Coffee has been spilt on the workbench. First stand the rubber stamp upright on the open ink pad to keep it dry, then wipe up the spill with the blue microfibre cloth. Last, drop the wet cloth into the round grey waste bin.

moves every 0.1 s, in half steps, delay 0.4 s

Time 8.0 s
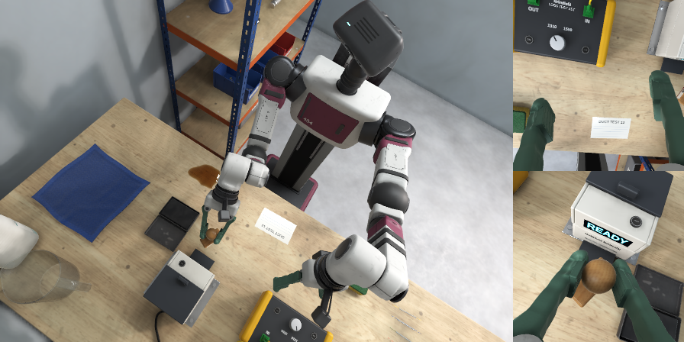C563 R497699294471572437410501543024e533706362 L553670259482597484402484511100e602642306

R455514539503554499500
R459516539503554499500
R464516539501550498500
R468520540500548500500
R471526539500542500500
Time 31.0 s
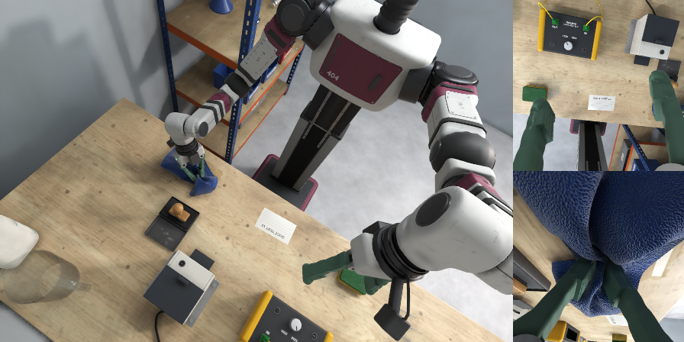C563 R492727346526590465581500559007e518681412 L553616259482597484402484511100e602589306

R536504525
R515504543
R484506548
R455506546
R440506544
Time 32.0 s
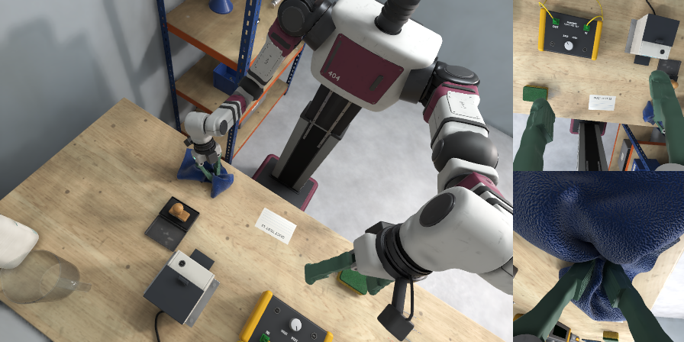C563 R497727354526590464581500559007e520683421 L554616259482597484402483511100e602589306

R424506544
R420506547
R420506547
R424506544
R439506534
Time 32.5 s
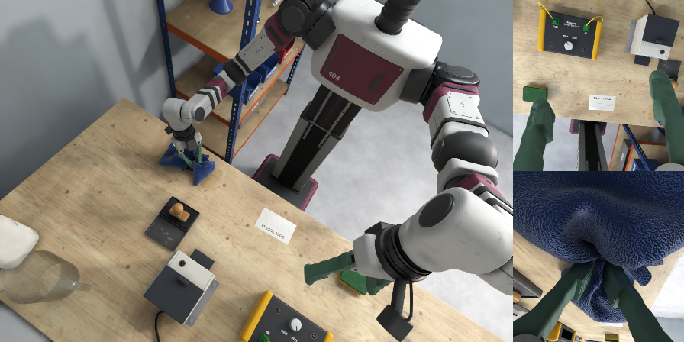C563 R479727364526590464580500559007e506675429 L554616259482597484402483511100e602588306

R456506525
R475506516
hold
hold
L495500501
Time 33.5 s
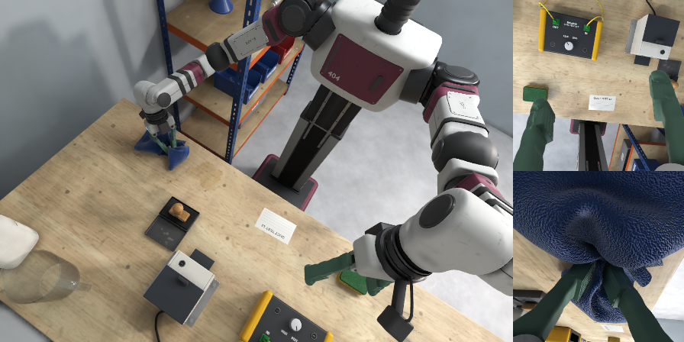C563 R460727375526590464581500559007e496667430 L554616259482597484402483511100e602588306

R500398528509480500500
R502386533512474502500
R502388545516472504500
R503398559521474503500
R505422581527476501500
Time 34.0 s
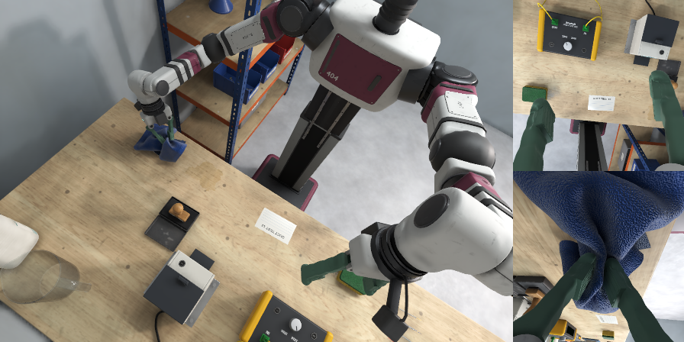C563 R459712379528591469576499565007e490658438 L553617259482597484402484511100e602588306

R505448600532478500500
R507482612535482499500
R507514617533484498500
R502548605527490497500
R499578587520496497500
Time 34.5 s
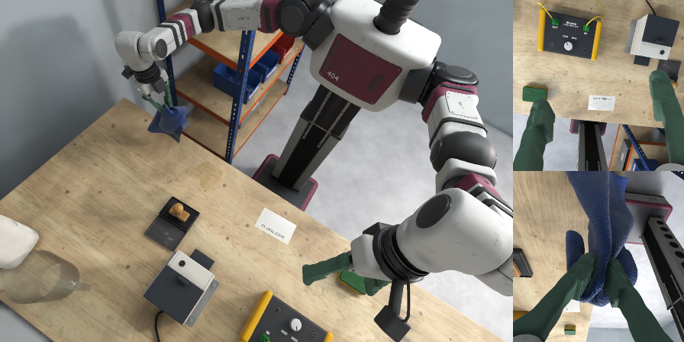C563 R460685398528596498558485580007e483638449 L553617259482597484402484511100e602588306

R494600563512500502500
R488610541504502509500
R487616523499504513500
R487620511497504517500
R488622505496502523500
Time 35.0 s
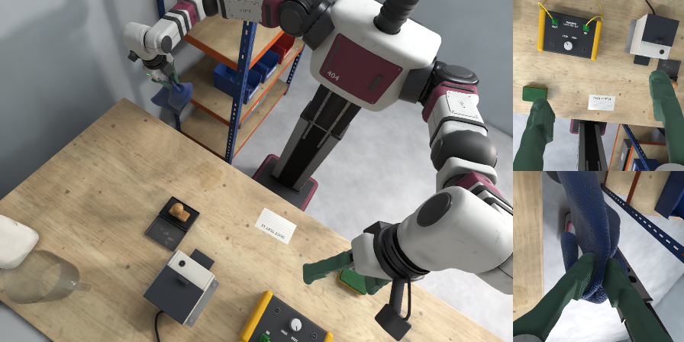C563 R460698423529594519552468579007e489644457 L553616259482597484402484511100e602588306

R493624501493498528500
R497622501490494534500
R502618501489492535500
R503606502492492530500
R504588500494492522500 L502500501
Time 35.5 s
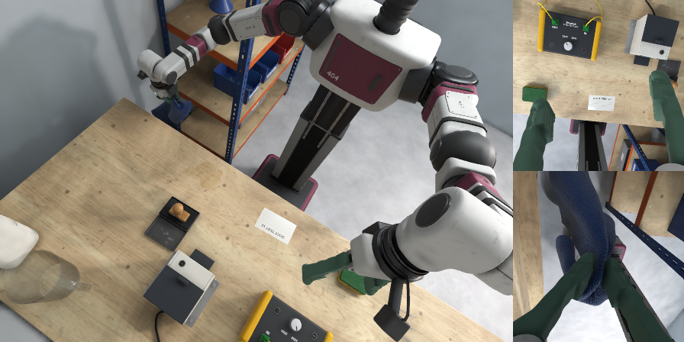C563 R457734428513598516559480578007e501665451 L553617259482597484402484511100e602588306

R505564499495494513500
R504542498498496508500
R502520497
hold
hold
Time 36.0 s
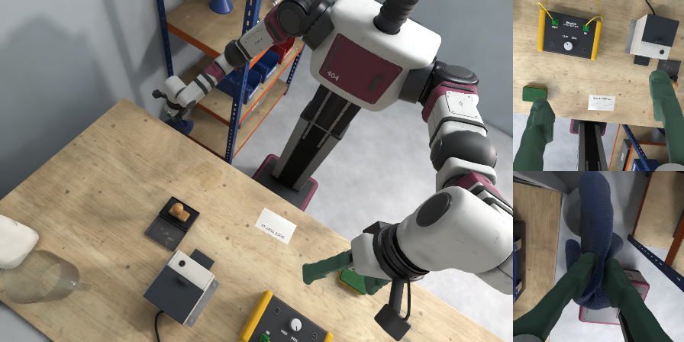C563 R458760428491599509556498583007e513677444 L553617259482597484402484511100e602589306

hold
hold
R500500500
hold
hold
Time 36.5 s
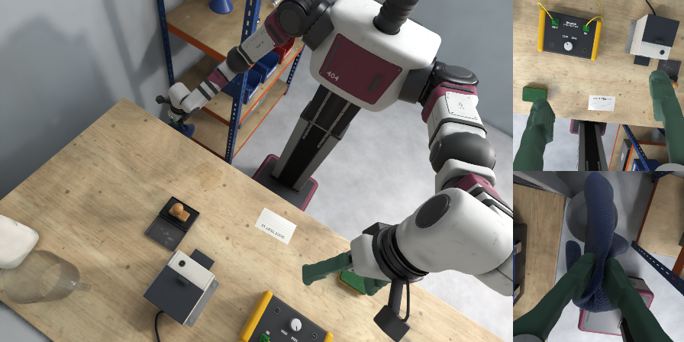C563 R458763428489599509556499583007e514678442 L553617259482597484402484511100e602589306

hold
hold
hold
hold
hold
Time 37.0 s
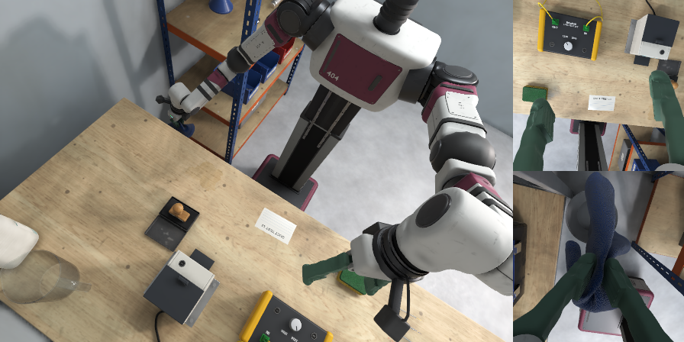C563 R458763428489599509556499583007e514678442 L553617259482597484402484511100e602589306

hold
hold
hold
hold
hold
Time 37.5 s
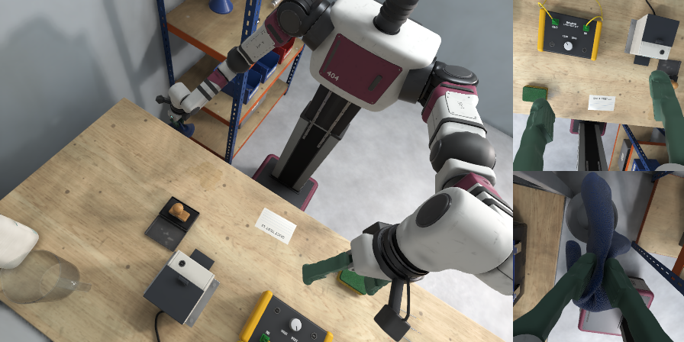C563 R458763428489599509556499583007e514678442 L553617259482597484402484511100e602589306

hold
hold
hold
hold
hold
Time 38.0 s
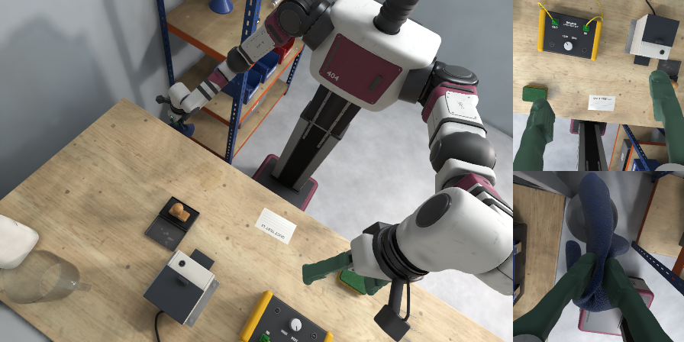C563 R458763428489599509556499583007e514678442 L553617259482597484402484511100e602589306

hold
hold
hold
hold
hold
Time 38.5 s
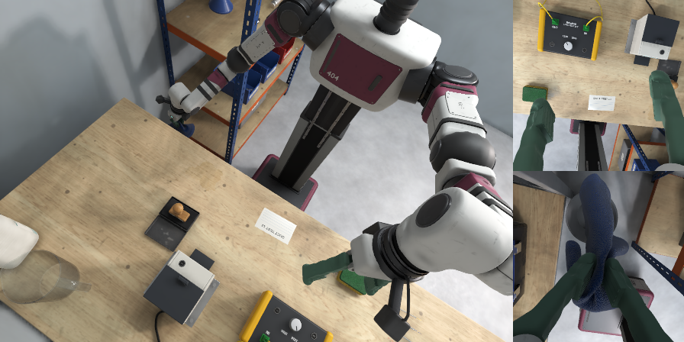C563 R458763428489599509556499583007e514678442 L553617259482597484402484511100e602589306

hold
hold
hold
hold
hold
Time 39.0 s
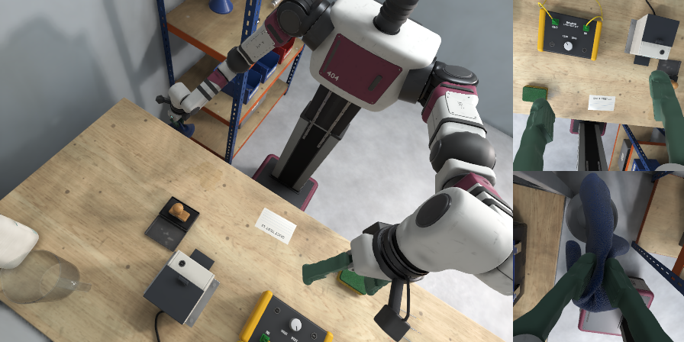C563 R458763428489599509556499583007e514678442 L553617259482597484402484511100e602589306

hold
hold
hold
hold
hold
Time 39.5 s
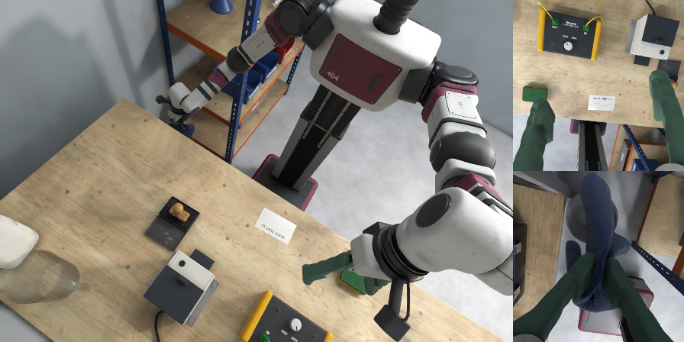C563 R458763428489599509556499583007e514678442 L553617259482597484402484511100e602589306

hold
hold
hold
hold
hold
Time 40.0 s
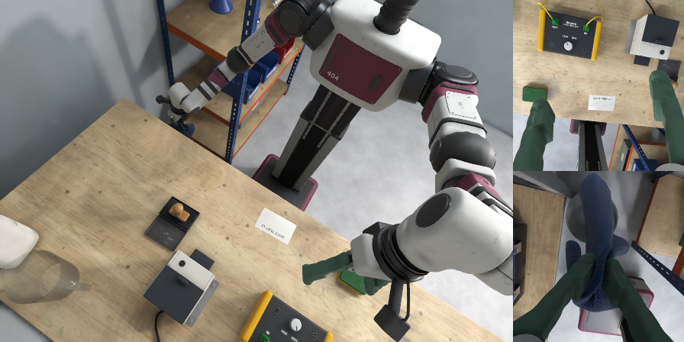C563 R458763428489599509556499583007e514678442 L553617259482597484402484511100e602589306

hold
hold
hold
R500500500500500500540
R500500500500500500540
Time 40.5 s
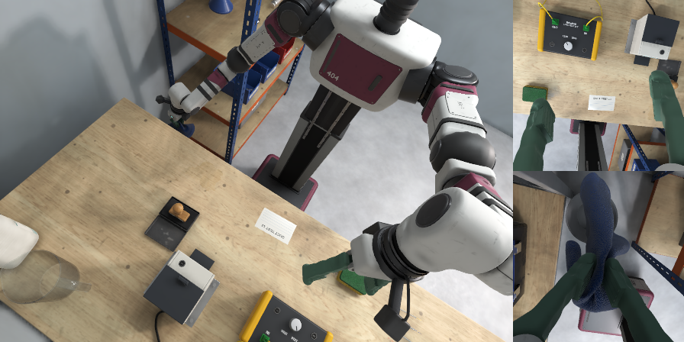C563 R458763428489599509556499583007e514678442 L553617259482597484402484511100e602589306

R500500500500500500540
R500500500499500502540
R500498500497500501540
R502498501498500499540
R502500501500500500540
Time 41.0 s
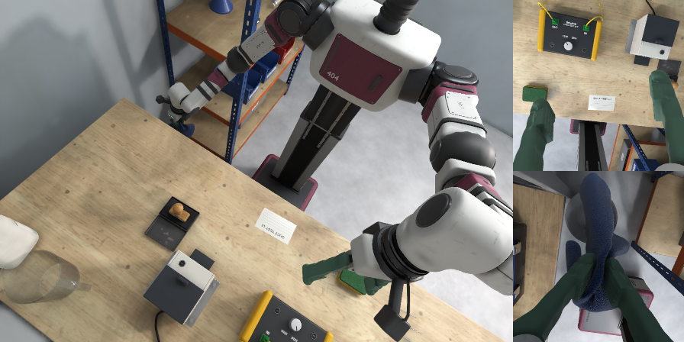C563 R458763428489599509556499583007e514678442 L553617259482597484402484511100e602589306

R500500500502500501535
hold
hold
hold
hold
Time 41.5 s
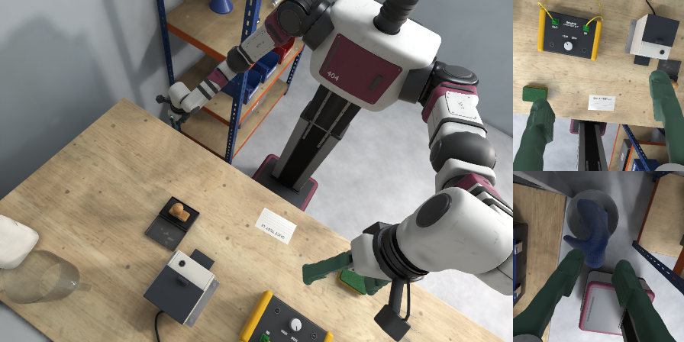C563 R458763428488599508556499583045e514678443 L553617259482597484402484511100e602589306

hold
R500490500
R497476501499500497500
R493454501501504494500
R492432498504506489500
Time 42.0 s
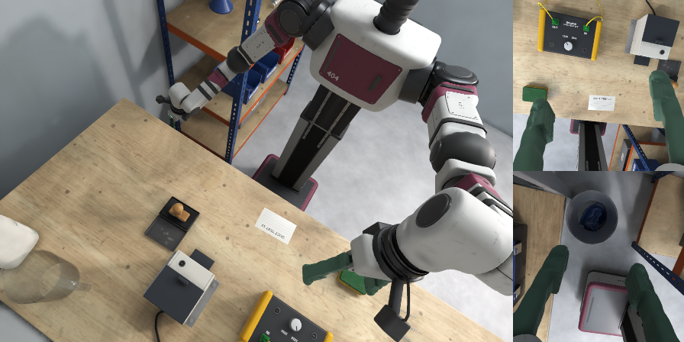C563 R458763428488599509556499583062e514678443 L553617259482597484402484511100e602589306

R495414497505506482500
R498404496508508474500
R499406497509508473500
R499412497508504474500
R501430498505502480500
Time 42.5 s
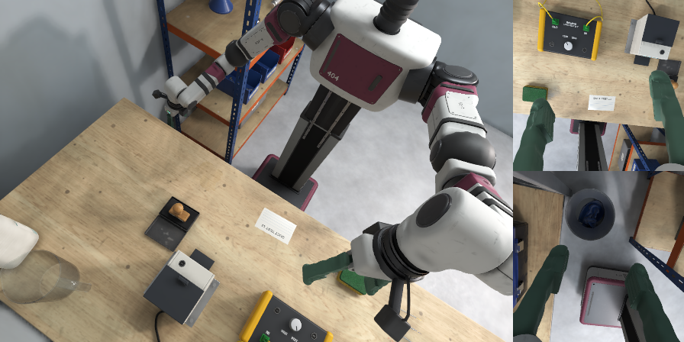C563 R456750428495599511558494581062e509672449 L553617259482597484402484511100e602589306

R503452499502502488500
R503472499501500494500
R502488501
hold
hold
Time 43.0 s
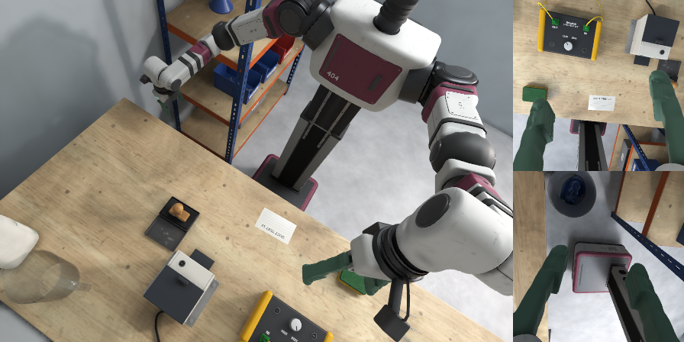C563 R456727427516597517559477578062e498661452 L553617259482597484402484511100e602589306

hold
hold
hold
hold
hold
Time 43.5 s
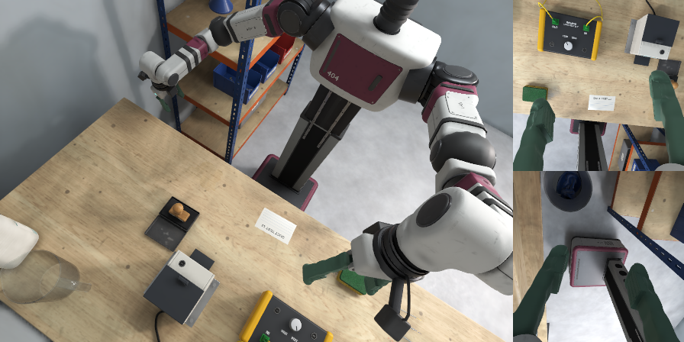C563 R457726427517597517558476578062e498661453 L553617259482597484402484511100e602589306

hold
hold
hold
hold
hold
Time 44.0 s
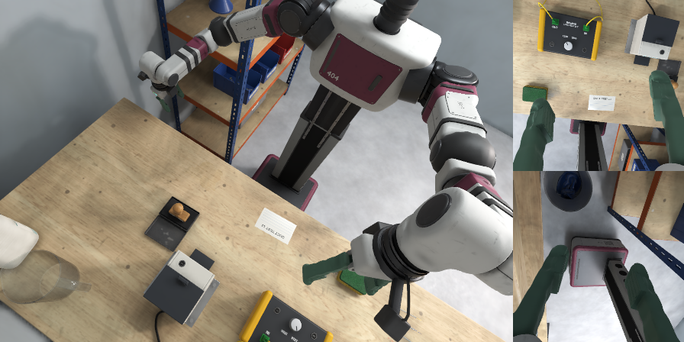C563 R457726427517597517558476578062e498661452 L553617259482597484402484511100e602589306

hold
hold
hold
hold
hold
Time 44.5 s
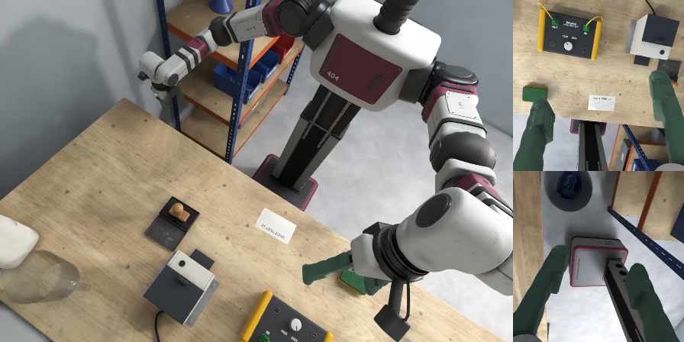C563 R457726427517597517558476578062e498661452 L553617259482597484402484511100e602589306

hold
hold
hold
hold
hold
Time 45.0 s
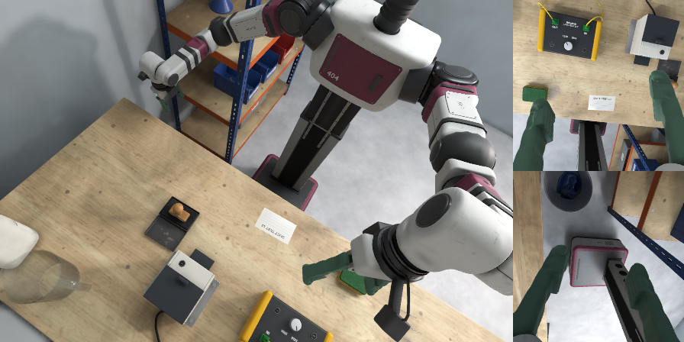C563 R457726427517597517558476578062e498661452 L553617259482597484402484511100e602589306

done
